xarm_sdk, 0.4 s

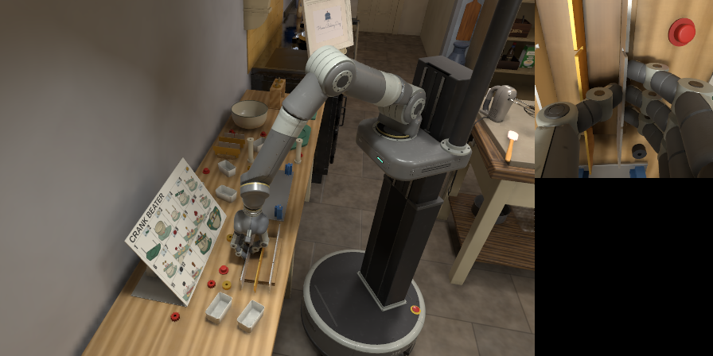R 607 63 58, 8 -4 -100, 88 -46 9, 0, tips 0 -12 175, 30 9 177, 0 9 177, -30 9 177. Base. Camera 847 910 1036, -27 -75 -61, -94 33 1
arm.set_servo_cartesian([607.4, 63.2, 57.8, 175.1, -0.1, 62.4])
arm.set_gripper_position(0)
arm.move_thumb(0.0, -11.9, 174.8)
arm.move_index(30.3, 8.7, 177.4)
arm.move_middle(0.0, 8.7, 177.2)
arm.move_ring(-30.3, 8.6, 177.4)
base.move(0.0, 0.0, 0.0)

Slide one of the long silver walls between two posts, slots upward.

arm.set_servo_cartesian([607.6, 63.4, 84.6, 175.1, -0.1, 62.4])
arm.move_thumb(0.0, 7.5, 164.8)
arm.move_index(30.3, -1.7, 173.0)
arm.move_middle(0.0, -0.4, 173.7)
arm.move_ring(-30.3, -1.9, 173.0)
